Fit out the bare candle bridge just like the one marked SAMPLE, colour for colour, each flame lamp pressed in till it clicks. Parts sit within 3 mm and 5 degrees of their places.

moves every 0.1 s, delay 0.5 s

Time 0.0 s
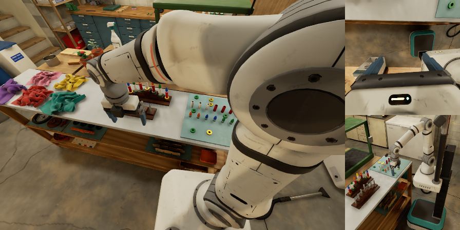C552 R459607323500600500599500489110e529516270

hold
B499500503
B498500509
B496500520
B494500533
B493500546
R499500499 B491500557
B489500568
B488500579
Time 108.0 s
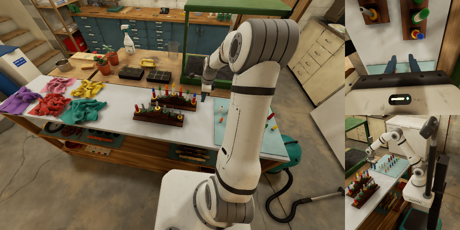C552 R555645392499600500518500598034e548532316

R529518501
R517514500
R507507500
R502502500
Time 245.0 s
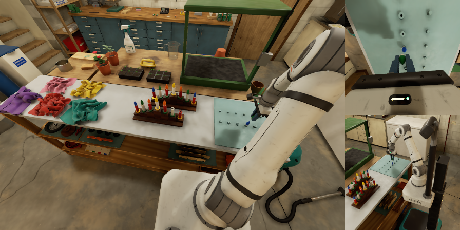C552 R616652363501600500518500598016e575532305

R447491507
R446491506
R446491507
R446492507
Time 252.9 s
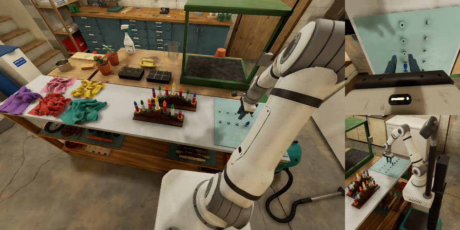C552 R607654365499600500518500598032e572532307

R502502500
hold
hold
hold
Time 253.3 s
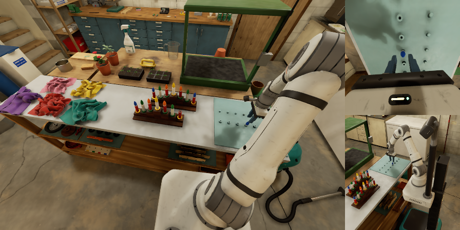C552 R621660364499600500518500598032e581537310

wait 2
R500505500
R500510499
R500513499
R500514500
R500514500
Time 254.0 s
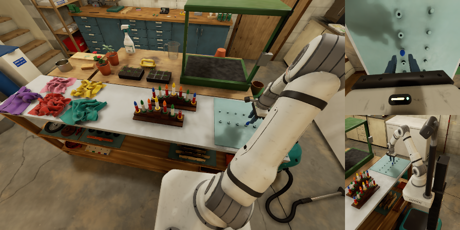C552 R622660364500600500518500598032e581537310

R500514500
R500513499
R500511500
R500506500
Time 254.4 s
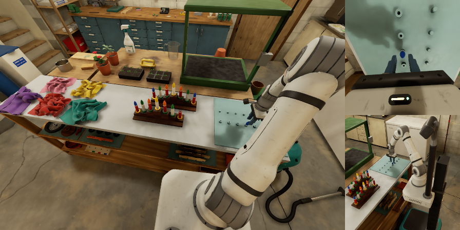C552 R622665364500600500518500598032e583539312

hold
hold
R500500500500500500468
hold
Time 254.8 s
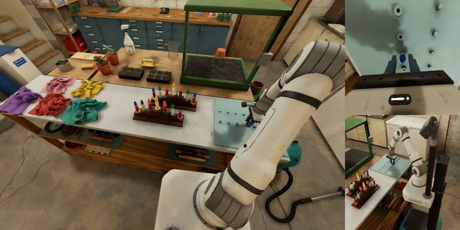C552 R622671364500600500518500598032e585542315

hold
hold
hold
hold
hold
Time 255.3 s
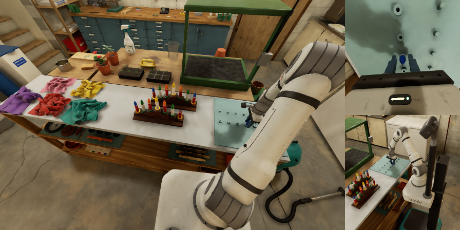C552 R622671364500600500518500598028e585542315

hold
R500490500
R497480500
R481475501
R464476503
R452479506
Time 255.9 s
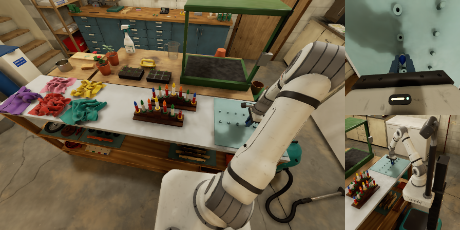C552 R622672364500600500518500598016e585542315

R446483506
R445486505
R444487505
R444487506
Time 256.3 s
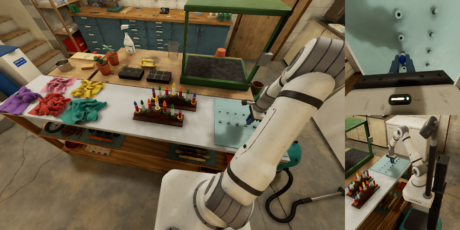C552 R616664364500600500518500598016e578536311

R444488506
R444488506
R444488506
R444488506
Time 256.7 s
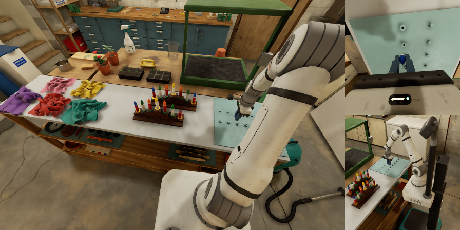C552 R594656366501600500518500598015e565530308

R444489506
R444489506
R444489506
R443490506
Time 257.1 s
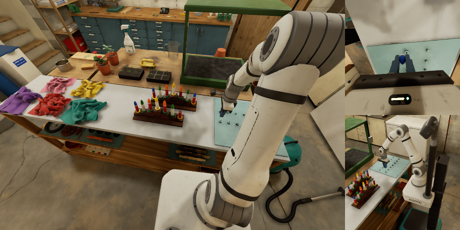C552 R570651369501600500518500598015e553526305

R444490507
R446491506
R451494506
R464499504
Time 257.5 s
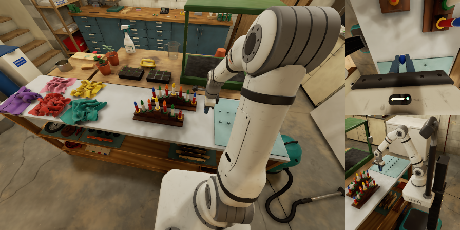C552 R546646371501600500518500598015e543524303

R478502503
R491502502
hold
R500500500
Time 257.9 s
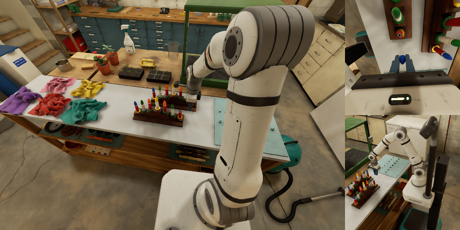C552 R523642374501600500518500598015e534525303

hold
hold
R500500500
hold
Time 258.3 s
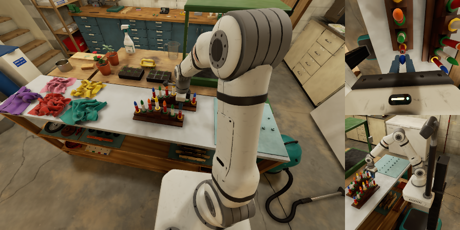C552 R514643375500600500518500598015e532526304

hold
R500509500
R500517500
R500517500
R500512500
R501510499
R500509500
R500509500
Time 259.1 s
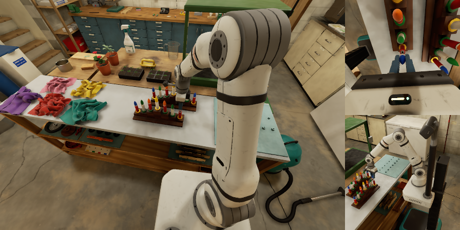C552 R514646375500600500518500598015e531527307

R500510500
R500510500
R500505500
R500502500
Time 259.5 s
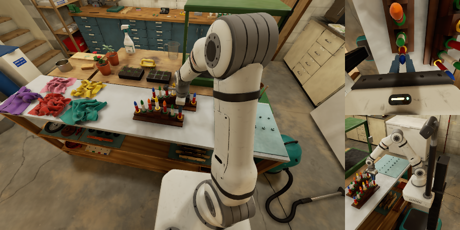C552 R514650375500600500518500598015e531528309

R500499500
hold
hold
hold
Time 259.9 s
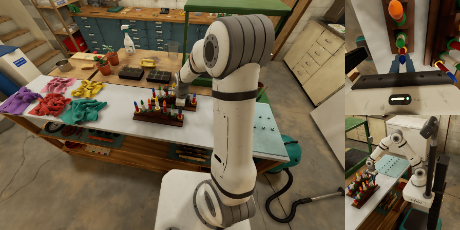C552 R514652375500600500518500598015e530529310

hold
hold
R500499500500500500516
hold
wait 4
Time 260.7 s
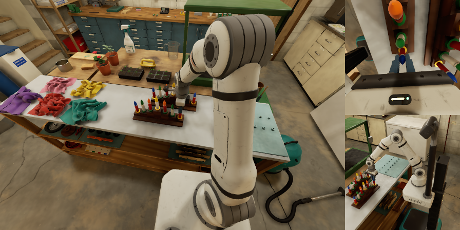C552 R514652375500600500518500598015e531529309

hold
hold
R500490499
R500478499500500500540
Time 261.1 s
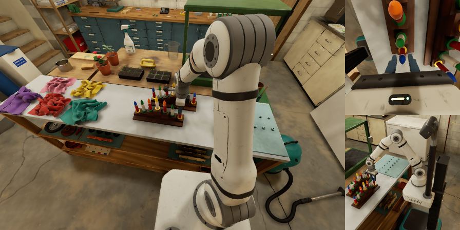C552 R514652375500600500518500598031e531529309

R500463499500500500540
R501453498500500500540
R502448492500500500540
R503450484500500500540
R504459476500500500540
R506469471499500500540
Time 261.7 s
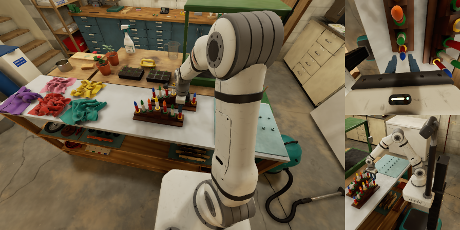C552 R514643374500600500518500598038e532526304

R506481474499500500535
R504491482
R501497491
R500499497
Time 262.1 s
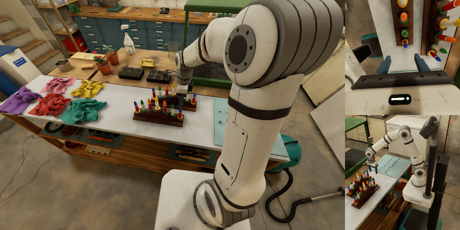C552 R516622368500600501518499598074e536519289

hold
hold
hold
hold
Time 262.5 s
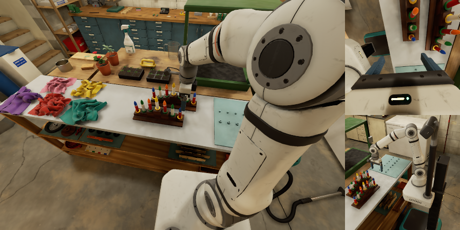C552 R517617360500600500519500598109e538517280

hold
hold
hold
hold
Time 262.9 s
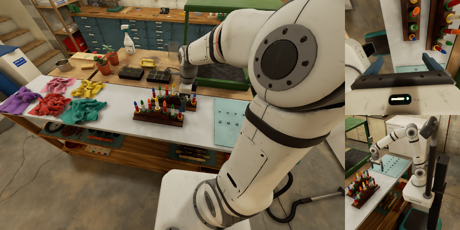C552 R517617360500600500518500598109e538517279

hold
hold
hold
hold
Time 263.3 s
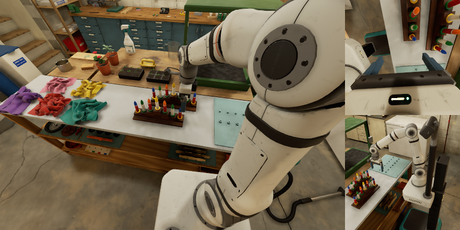C552 R517617360500600500518500598109e538517279

done
